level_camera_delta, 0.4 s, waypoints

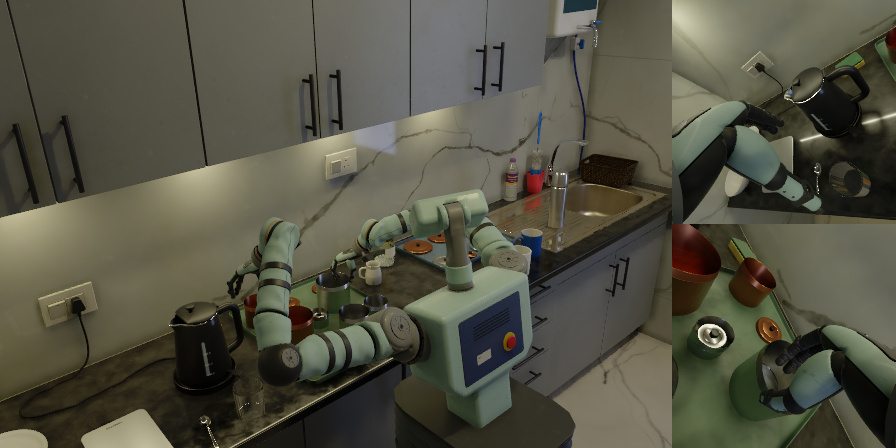R -19 920 1711, -6 100 2, -92 -6 38, 32, tips 13 17 104, 18 62 105, 3 61 105. L -238 710 1249, 0 100 0, 93 0 -38, 81, tips 13 10 103, 18 -89 104, 3 -90 105. Base. Camera 1060, -2 39 92, 100 5 0

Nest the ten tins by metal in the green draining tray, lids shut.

R620508590500530499501t500500500i500500500m500499500 L500500500 B500500500
